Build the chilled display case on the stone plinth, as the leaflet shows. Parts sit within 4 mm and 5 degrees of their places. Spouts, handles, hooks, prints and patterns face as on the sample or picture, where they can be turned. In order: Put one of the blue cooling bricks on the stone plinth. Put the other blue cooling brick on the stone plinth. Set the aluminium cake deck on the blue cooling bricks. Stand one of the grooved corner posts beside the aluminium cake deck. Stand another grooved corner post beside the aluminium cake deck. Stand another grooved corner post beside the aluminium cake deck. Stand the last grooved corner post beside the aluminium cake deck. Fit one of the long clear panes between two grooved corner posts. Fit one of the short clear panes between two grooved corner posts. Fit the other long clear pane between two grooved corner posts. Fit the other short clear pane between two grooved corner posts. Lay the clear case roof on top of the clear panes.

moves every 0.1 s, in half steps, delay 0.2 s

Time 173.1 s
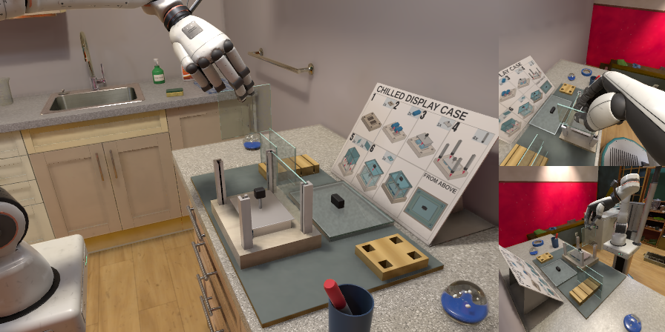C525 R494553462546587515533499406000t521556676i533575677m509575678r486561579l469559572e378503407

R499518496
hold
R497500497
R498500499500502500500
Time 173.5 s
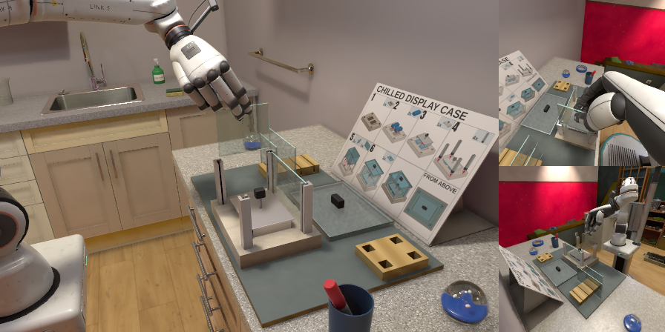C525 R493562460546588512528498404000t521556676i533575677m509575678r486561579l469559572e378503407

R499498498
R499498498
Ri499493497
R499500496498496501500
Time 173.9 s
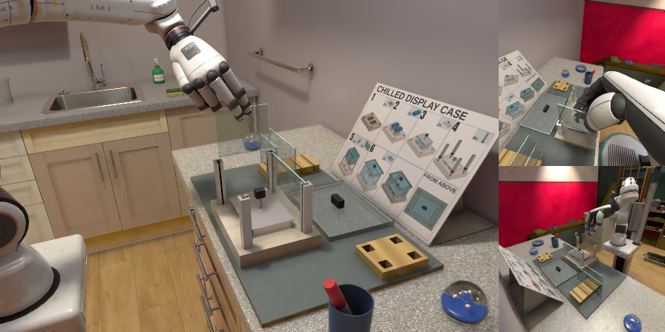C525 R493562460546588511528498404000t521556676i533575677m509575678r486561579l469559572e379503408

R499500496496494499500
R499502496494492500500
R499504498494494500500
R501506498498496499500
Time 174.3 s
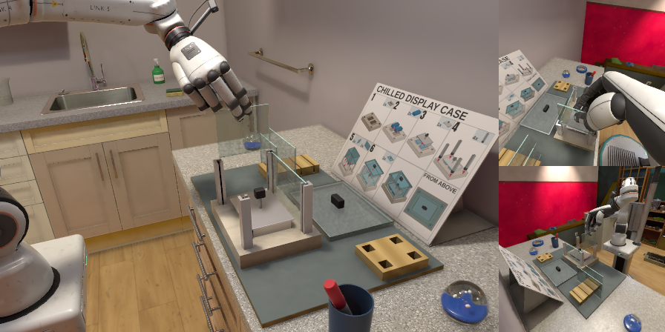C525 R493562460546588511530496405000t522556676i534575677m509575678r486561579l469559572e378503407

R499508498
R499508498500500500500
R499508498
R499506498
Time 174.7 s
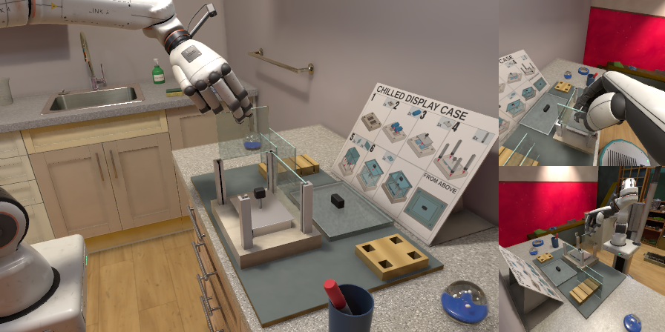C525 R493564460546588510533494406000t522556676i534575677m509575678r486561579l469559572e378503407

R499504498
R499502498
hold
hold
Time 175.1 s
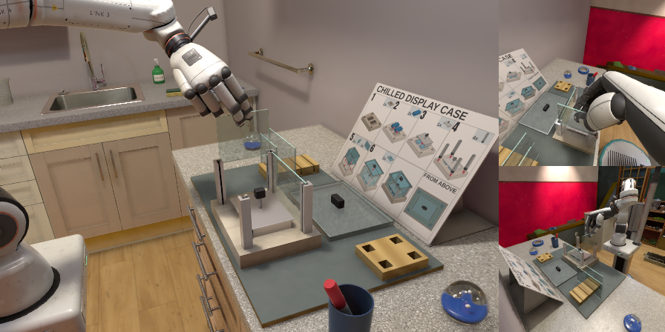C525 R493566460546588510533494406000t522556676i534575677m509575678r486561579l469559572e378503407

hold
R499510498
R499524498
R499544498
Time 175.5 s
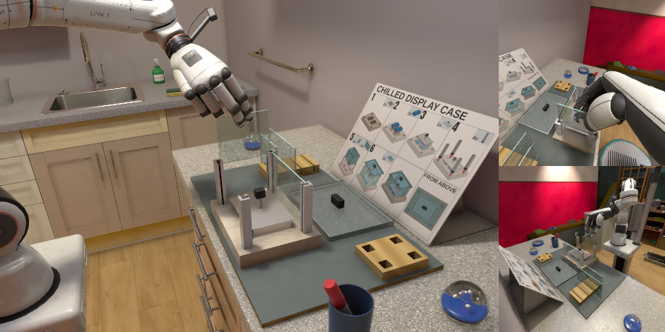C525 R493566460546588510533494406000t522556676i534575677m509575678r486561579l469559572e378503407

R499560498
R499568496
R499570496
R499562498
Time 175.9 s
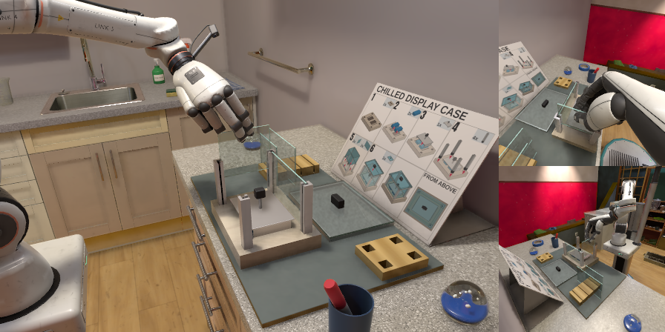C525 R493577460546588510533494406000t522556676i534575677m509575678r486561579l469559572e379503408

R499554498
R498538499
R498522499t501520493m499489494
R499508496
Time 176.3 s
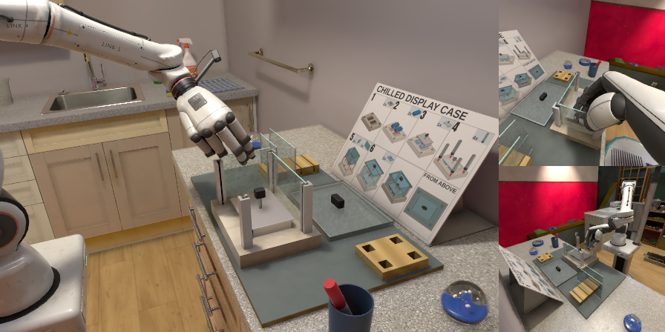C525 R493591460546588510533494406000t522556676i534576677m509575678r486561579l469559572e382503411

hold
hold
hold
R499490498
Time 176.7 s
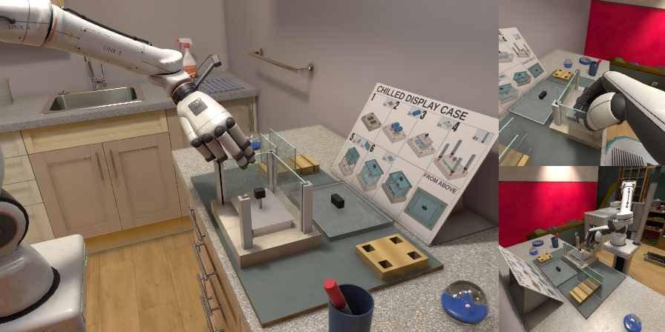C525 R493593460546588510533494406000t522557676i534576677m510575678r486561579l469559572e382503412

R499480498
R499470498
R499468498
R499466498
R499466498
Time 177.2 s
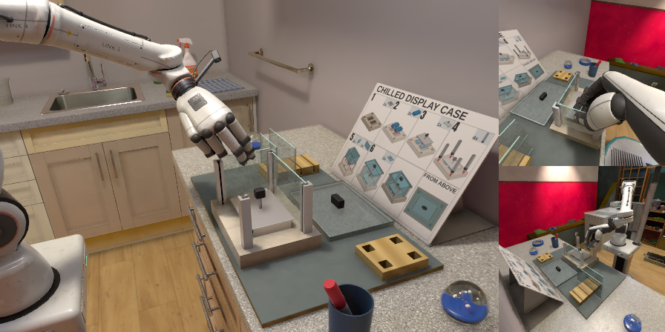C525 R493589460546588510533494406000t522557676i534576677m510575678r486561579l469559572e381503411

R498466499
R499466498
R499466498
R499466498
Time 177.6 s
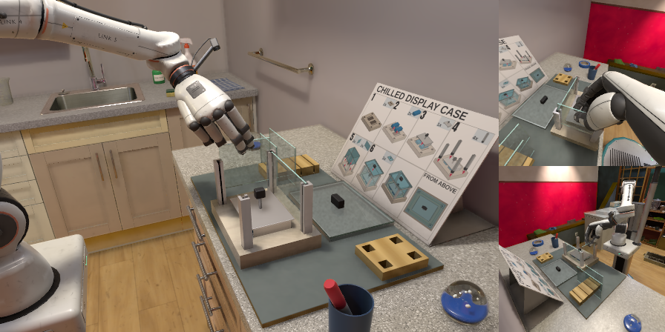C525 R493582460546588510533494406000t522557676i534576677m510575678r486561579l469559572e380503409

R499466498
R499466498
R499466498
R499464498
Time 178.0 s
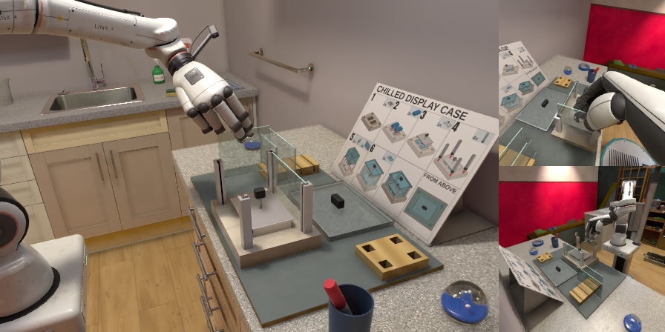C525 R493575460546588510533494406000t522557676i534576677m510575678r486561579l469559572e379503408

R498466499
R499466498
R499472498
R499478498
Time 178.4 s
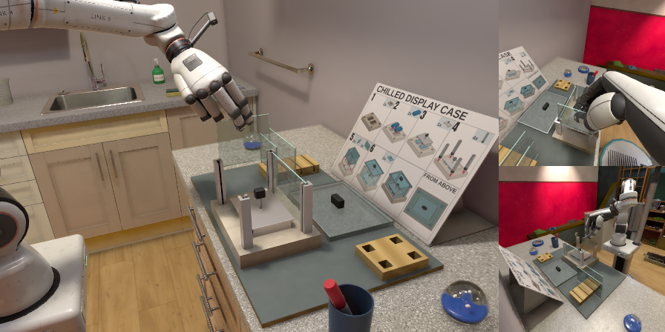C525 R493567460546588510533494406000t522557676i534576677m510575678r486561579l469559572e378503407

R499486498
hold
hold
hold
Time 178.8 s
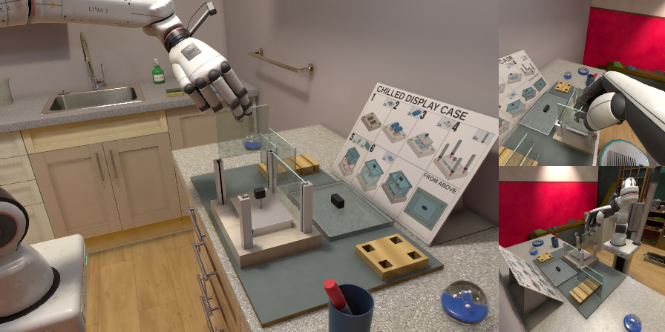C525 R493563460546588510533494406000t522557676i534576677m510575678r486561579l469559572e378503407

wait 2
R499502498499498498500
R498506499498496499500
R498508499498498499500
R499508498
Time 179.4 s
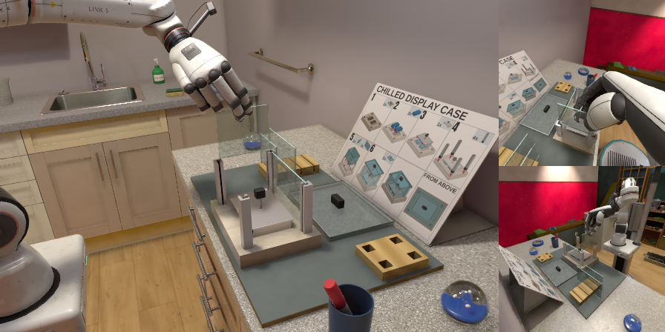C525 R493563460546588510533493406000t522557676i534576677m510575678r486561579l469559572e378503407

R499508498
R499506496
R499506496
R499506498
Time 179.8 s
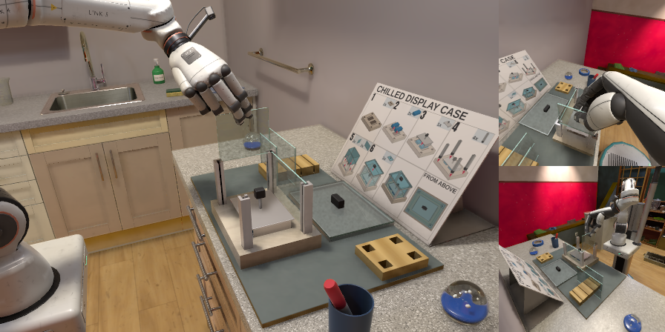C525 R493565460547588509534492406000t522557676i534576677m510575678r486561579l469559572e378503407

hold
hold
hold
R499510496
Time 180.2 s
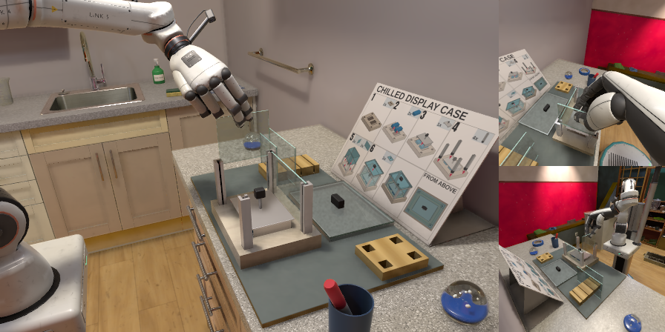C525 R493566460547588509534492406000t522557676i534576677m510575678r486561579l469559572e378503407

R499524496
R499544498
R499560498
R499570498
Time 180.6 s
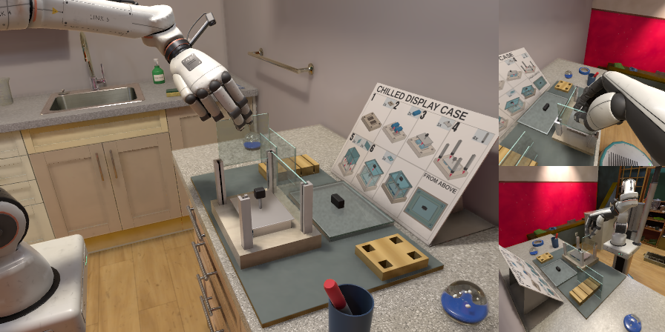C525 R493568460546588509534492406000t522557676i534576677m510575678r486561579l469559572e378503407

R499570498
R499562498
R499554498
R499538498
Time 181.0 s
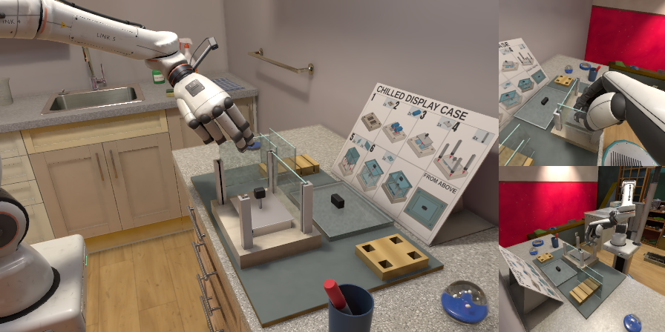C525 R493584460547588509534492406000t522557676i534576677m510575678r486561579l469559572e380503409

R499524496
hold
R499502498
hold
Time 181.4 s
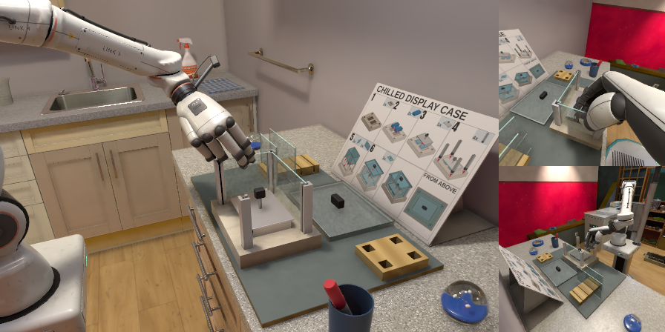C525 R493593460547588509534492406000t522557676i534576677m510574678r486561579l469559572e382503412

hold
Rt500510497i499496499m499494498
Rt499500500i500499500m500499500
R499500498t500499500i500501500m500501500
R499500498t500499500i500502500m500502500
R499490498t500499500i500503500m500502500
R499474498t500498500i500503500m500503500
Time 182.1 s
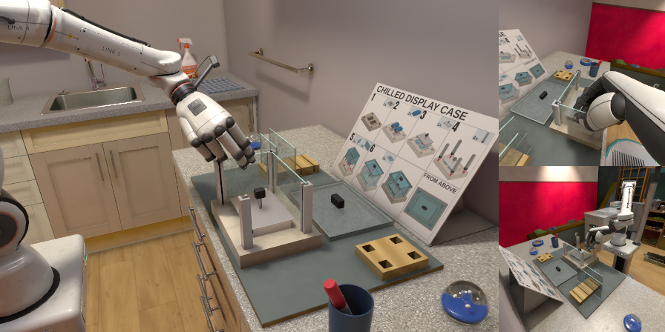C525 R493593460547588510534492406000t522554677i534576678m510575678r486561579l469559572e382503412

R502450501500496500500t500494500i500505500m500507500r500498505l500498504
R506440505500492500500t500495500
R513452515501482502500t500497500r500498510l501497508
R521470527501470502500r500498507l501499505
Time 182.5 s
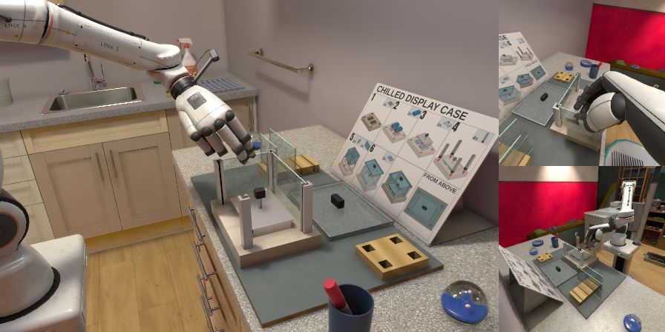C525 R493587460546588510535492407007t521552676i534581678m510580678r486560580l469559573e381503410

R524490532501464502500i500501500r500500505l500500504
R524500532502464499500r500500503l500500502
R524502532502464499500r500500503l500500502
R525504534502464501500l501500502
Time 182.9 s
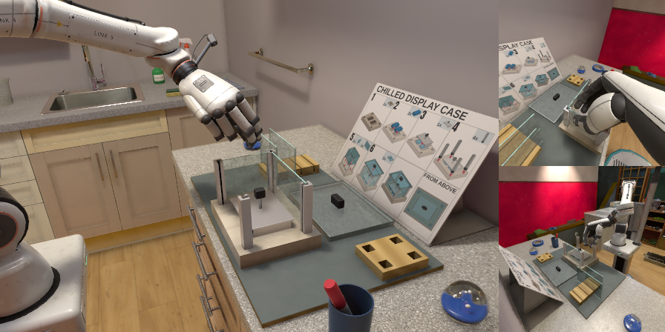C525 R496580465543589517550493414013t521549676i534583678m510584678r486558590l469556580e379503407

R526504532502464501500r500499502l501500502
R524506532502464501500
R524506532502464501500l501499501
R524506532502464499500
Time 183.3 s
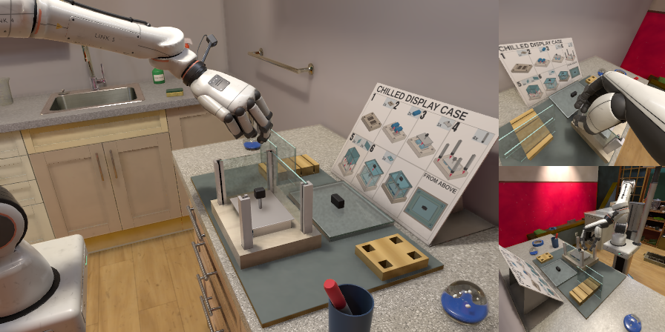C525 R502582475534589530574494433014t521549676i534584678m510584678r486558593l470556583e379503407

R524504532502464499500
R522504533504464501500
R523506535504464501500
R522506533502464501500
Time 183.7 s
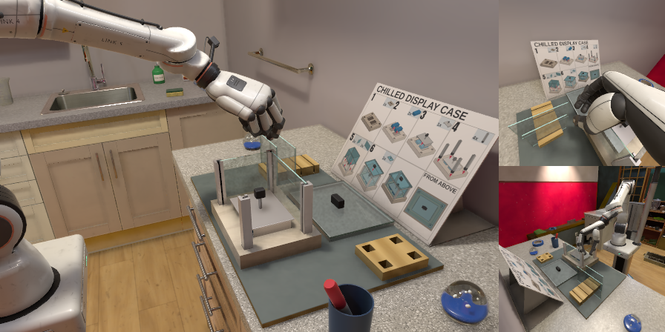C525 R507583483523590538589496455014t521549676i534584678m510584678r486557594l470555584e381503408

R524506532502464501500
R525506534502464501500
R522506533502466501500
R522506533504466499500
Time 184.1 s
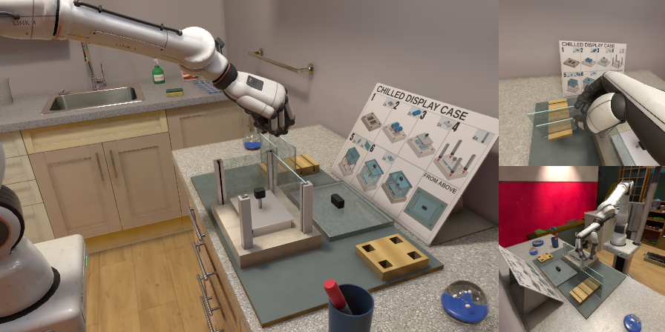C525 R511585491510590543598498481014t521549676i534584678m510584678r486557594l470555584e387504410

R520508534504466501500
R523508535504466501500
R523506537504464501500
R521506536502464501500
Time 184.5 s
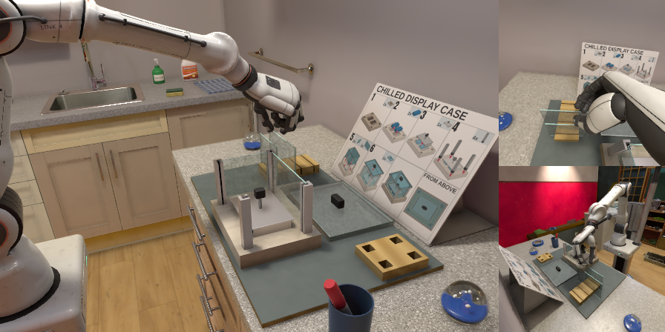C525 R516587499497589545600500507014t521549676i534584678m510584678r486557594l470555584e397507414

R513512523502476501500
R505516511504490501500
R501512502504498499500
hold
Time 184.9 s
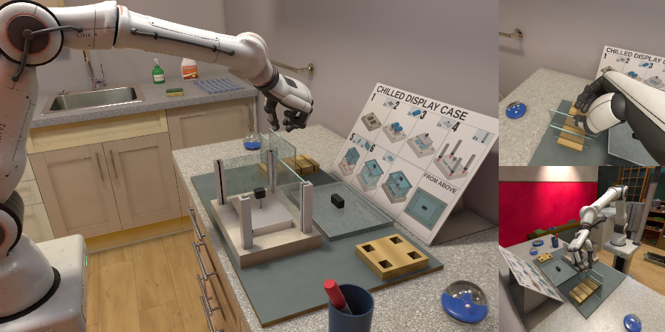C525 R520588506486589543595501530014t521549676i534584678m510584678r486557594l470555584e408512418

hold
hold
R496506499500498500500
R494518500501498502500
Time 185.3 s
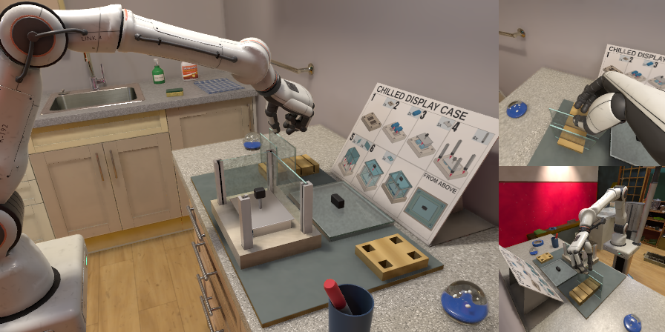C525 R520591507485589544595500532014t521549676i534584678m510584678r486557594l470555584e409512419

R494530502
R496536501t500502500i500498500m499496499
R498532499t500505500i500496500m499494499
R499522496m500494500
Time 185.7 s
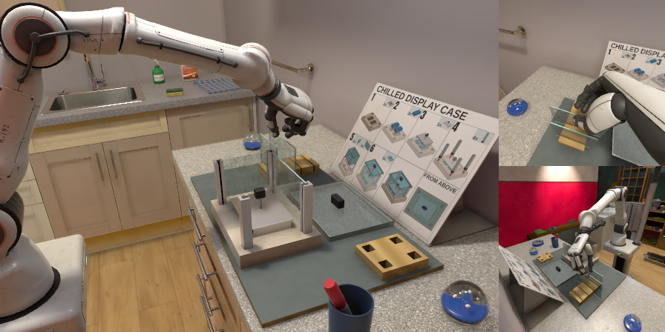C525 R519595507484588544595501533014t521549676i534584678m510584678r486557594l470555584e410513419

R499510496t500504500i500496500m500496500
Rt500504500i500496500m500495500
Rt500504500i500496500
Rt500499500i500495500m500500499
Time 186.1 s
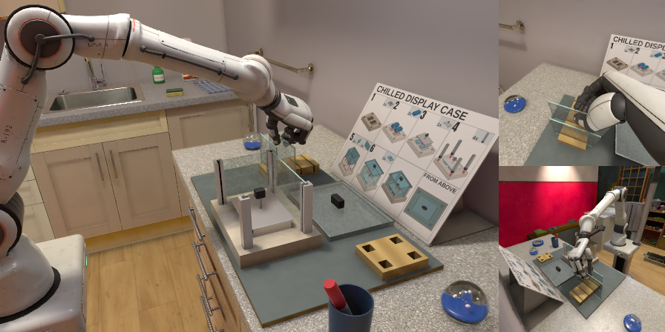C525 R519600507484588544594501533004t522554677i534580678m509577678r486557594l470555584e411513420

R498500499t500504499i499499500m500497499
Rt501513496i498497498m500493497r500501497l500500498
Rt502521493i498494497m499490496r500500496l500500496
Rt502523491i498491496m499489494r500500496l501501496
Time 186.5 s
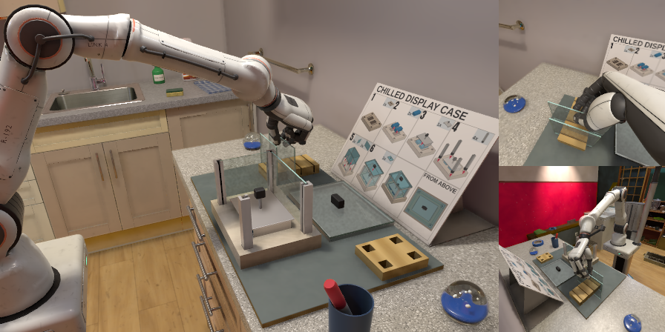C525 R519600507484588544595501533001t522554677i534575678m509576678r486557594l470555584e411513420

R499492498m499488494r500500496l501501496
R499480498t502521492r500500496l501501496
R498456499r500500496
R497432497r499501496l500501497
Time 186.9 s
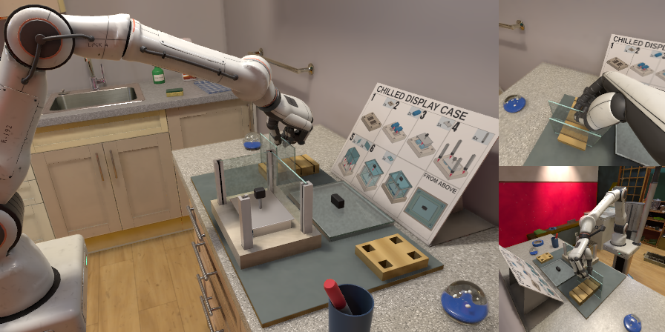C525 R519600508484588544594501533000t522557676i533576677m510575678r486557589l470556580e411513420

R496412493r499501496l500501497
R494402485
R488402472r500501497l500501497
R481404456
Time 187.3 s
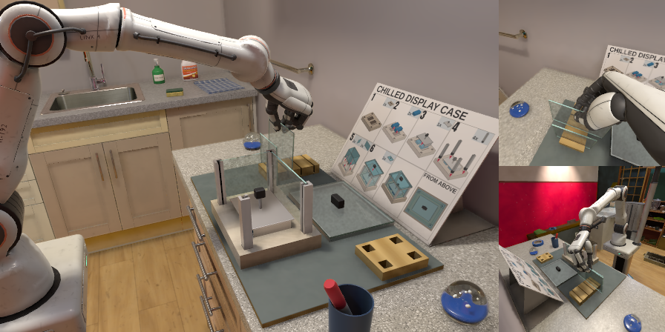C525 R519587507484588544595501532000t522557676i533576677m510575678r486558584l470558575e408512418

R474420439500500500500
R467432424r499502499l500501499
R462450415500500500500
R461462409500502500500
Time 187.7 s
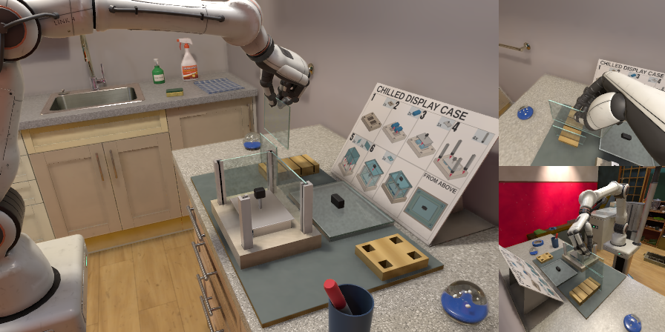C525 R515567498485588544595500532000t522557676i533576677m510575678r486558581l469559573e400508413

R458468408t501521492r500502499
R457470404
R458472406498500501500
R457472404498502501500
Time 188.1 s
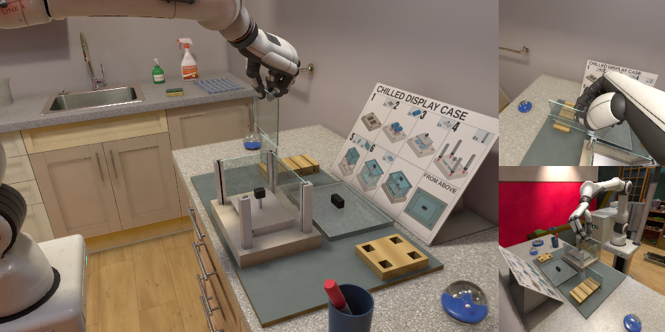C525 R507558479487588545595499530000t522557676i533576677m510575678r485560580l469560572e386503405

R457472404
R457474404499500502500
R457478404499500502500
R456480407
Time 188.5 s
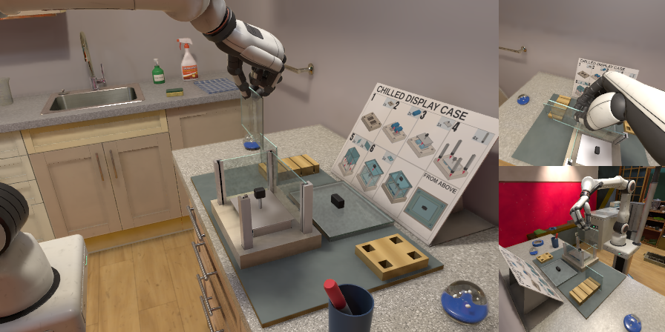C525 R500552462488588546596498528000t522557676i533576677m510575678r486561579l469560572e373502401

R459496412498500501500
R465520423
R474544441
R486560467
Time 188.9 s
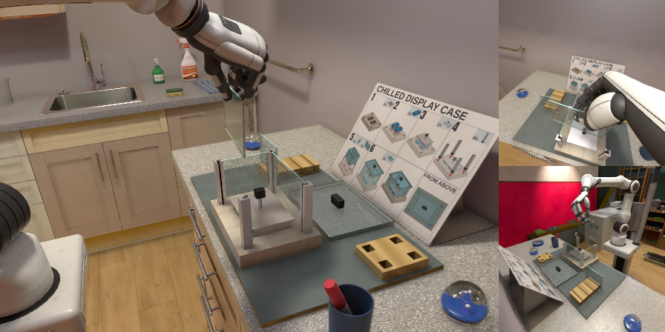C525 R489548439489588546596498527000t522557676i533576677m510575678r486561579l469560572e362503401

R495560485
R498544494
R499522498
R498508499
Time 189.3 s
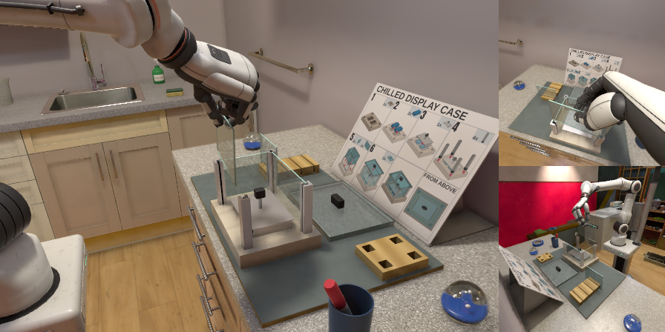C525 R486559430488588546596498527000t522557676i533576677m510575678r486561579l469560572e360503402

hold
hold
hold
hold
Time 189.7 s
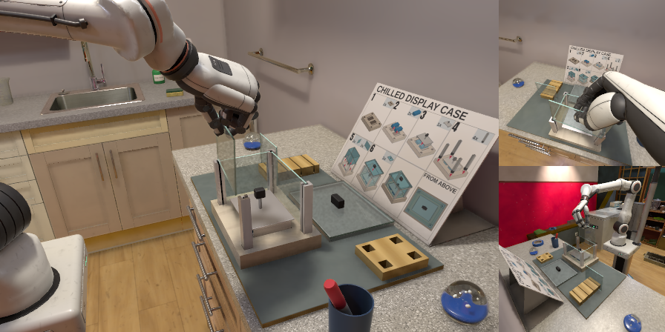C525 R485562430488588545596499528000t522557676i533576677m510575678r486561579l469560572e360503402

R500500500
R501500502
R501500502500502500500
hold
R499498498i499492497m498488494
hold
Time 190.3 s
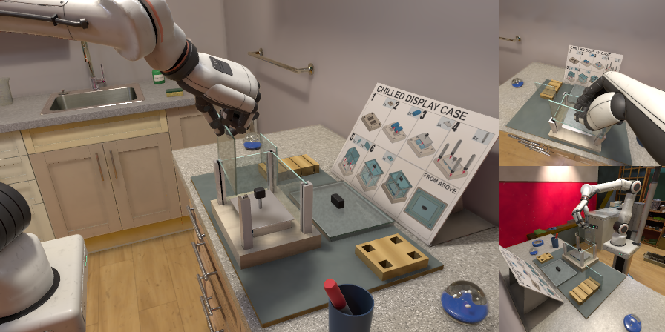C525 R486563431488588545596499527000t522557676i533576677m510575678r486561579l469560572e360503402

R499498498500498500500
R500500500499496498500
R502500499501494496500
R500502500503490495500
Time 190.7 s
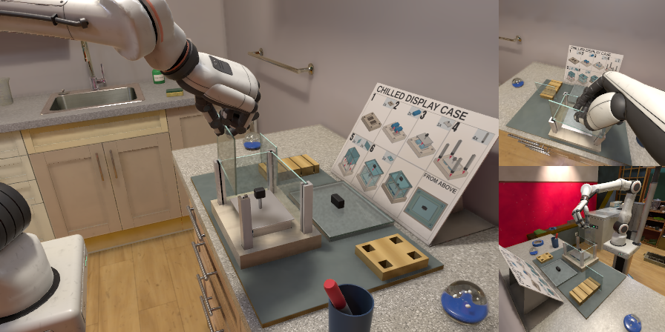C525 R486562430488588545596499528000t522557676i534576677m509575678r486561579l469560572e360503402

R500502500503490495500
R500504500501494498500
R500506500499496498500
R500508500
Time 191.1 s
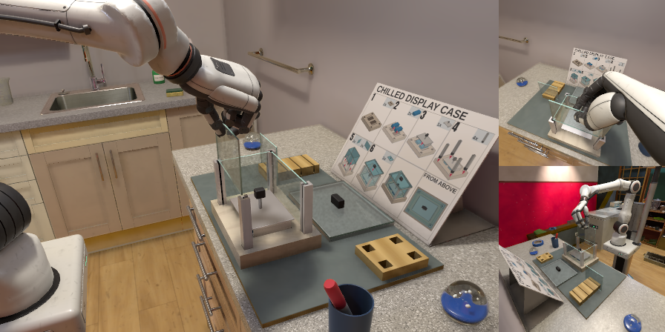C525 R486563431488588545594495534000t522557676i534576677m509575678r486561579l469560572e362503402

R499508498
R499508498
R499506498
hold
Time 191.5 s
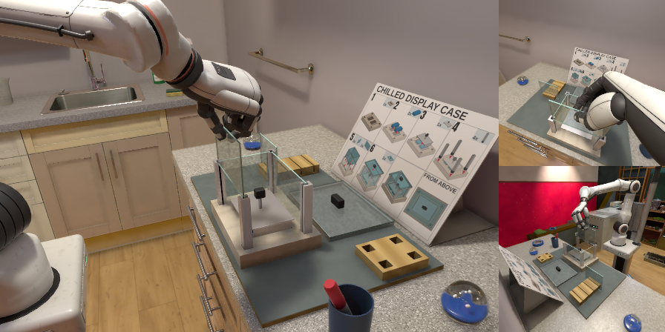C525 R486565431488589545593494535000t522557676i534576677m509575678r486561579l469560572e362503402

hold
hold
R498510501
R498524501
R500546500
